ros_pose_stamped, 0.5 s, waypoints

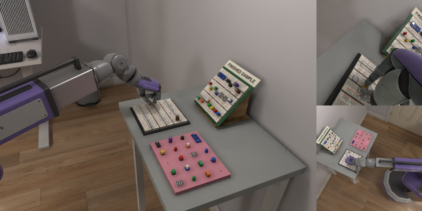R 620 443 840, 7 3 -100, 95 29 8, 0, tips 16 41 122, 16 63 122, 6 34 78, -8 30 72, -17 31 64. Camera 597 -387 1379, 5 83 -56, 100 -7 -1
pose: {position: {x: 0.6201, y: 0.4425, z: 0.8401}, orientation: {x: 0.596, y: 0.802, z: 0.032, w: 0.022}}
gripper: {position: 0.0000}
thumb: {thumb_x: 0.0159, thumb_y: 0.0415, thumb_z: 0.1224}
index: {index_x: 0.0157, index_y: 0.0626, index_z: 0.1223}
middle: {middle_x: 0.0065, middle_y: 0.0342, middle_z: 0.0784}
ring: {ring_x: -0.0084, ring_y: 0.0303, ring_z: 0.0720}
little: {little_x: -0.0172, little_y: 0.0314, little_z: 0.0638}

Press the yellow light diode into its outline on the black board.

pose: {position: {x: 0.6209, y: 0.4421, z: 0.8410}, orientation: {x: 0.597, y: 0.802, z: -0.004, w: 0.002}}
thumb: {thumb_x: 0.0157, thumb_y: 0.0472, thumb_z: 0.1204}
index: {index_x: 0.0158, index_y: 0.0607, index_z: 0.1224}
middle: {middle_x: 0.0066, middle_y: 0.0339, middle_z: 0.0795}
ring: {ring_x: -0.0088, ring_y: 0.0298, ring_z: 0.0703}
little: {little_x: -0.0164, little_y: 0.0317, little_z: 0.0648}
